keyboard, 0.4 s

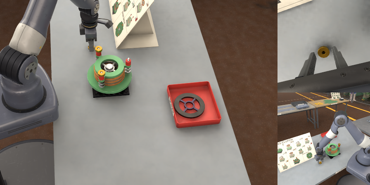R -140 1452 1471, 1 100 0, 15 0 -99, 42. Base. Camera 2277, 4 77 64, 100 -5 0

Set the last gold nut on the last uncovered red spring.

> f12
